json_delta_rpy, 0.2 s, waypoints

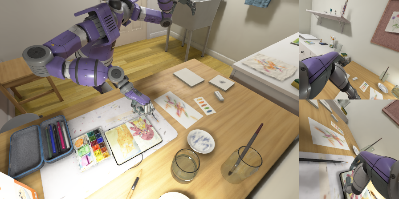R 414 -452 31, 15 -32 -94, 99 4 15, 13, tips 17 27 107, 17 67 108, 7 43 74, -10 40 66. L 470 55 357, 23 -76 -60, -97 -20 -11, 96, tips 15 12 123, 21 -106 124, 4 -106 125, -13 -107 122. Camera 568 -863 567, -21 68 -70, 95 30 1

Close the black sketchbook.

{"right": {"position": {"x": 1.0, "y": 1.8, "z": -5.7}, "rotation": {"roll": 8.1, "pitch": 4.4, "yaw": 1.3}, "grip": 0.28, "thumb": {"thumb_x": -1.8, "thumb_y": -9.6, "thumb_z": 0.5}, "index": {"index_x": -1.3, "index_y": 9.5, "index_z": -0.2}, "middle": {"middle_x": -0.8, "middle_y": 0.1, "middle_z": 0.3}, "ring": {"ring_x": 0.0, "ring_y": 0.0, "ring_z": 0.1}}, "left": {"position": {"x": -0.2, "y": -0.1, "z": 0.0}}}
